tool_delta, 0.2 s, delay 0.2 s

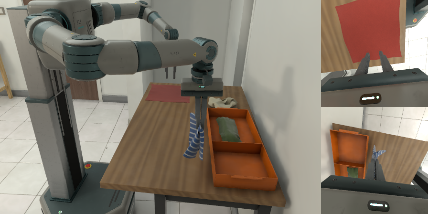R 134 441 735, 3 100 -1, -99 3 11, 3. L 61 543 1513, -1 100 -5, -99 0 14, 36. Base. Camera 625, 0 45 89, 100 1 0

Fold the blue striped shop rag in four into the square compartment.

R498516546496499500498 L500500500 B500500500
